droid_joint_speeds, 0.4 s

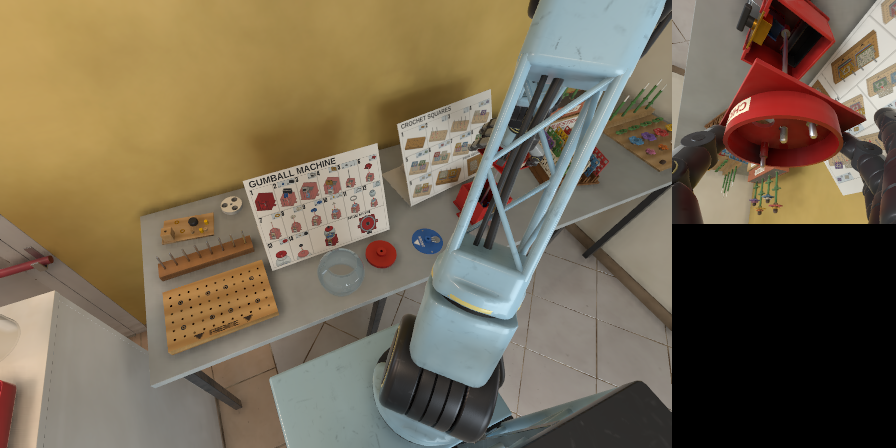R joints 44 28 -8 112 -4 8 -76, 518 -588 275, 27 -45 -85, 86 51 1, 106, tips 0 -67 176, 30 97 176, 0 63 178, -30 95 176. Torso joints 627. Base. Camera 9 174 921, 56 -23 -80, -38 -93 0

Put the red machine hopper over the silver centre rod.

[0.00, 0.13, 0.00, 0.03, -0.01, -0.16, 0.02, 0.40, 0.000, 0.000, 0.000, 0.000, 0.000, 0.000, 0.000, 0.000, 0.000, 0.000, 0.000, 0.000, 0.000, 0.000, 0.000, 0.000]
